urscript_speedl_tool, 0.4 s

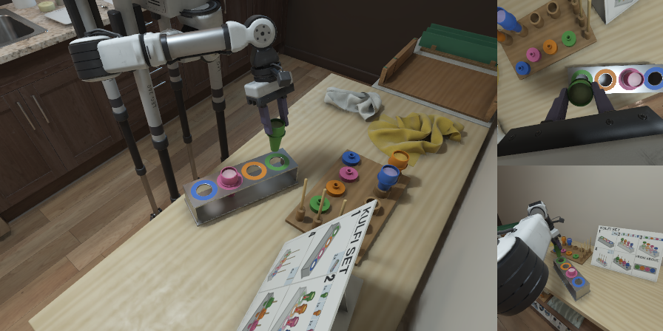R 62 503 636, 19 94 -26, -79 -1 -61, 43. Base. Camera 1553, -1 71 70, 100 2 0

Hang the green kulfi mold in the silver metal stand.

speedl(in_tool([-0.008, 0.001, 0.109, 0.00, 0.00, 0.00]), a=5)
rq_move(178)
set_base([0.000, 0.000, 0.000])
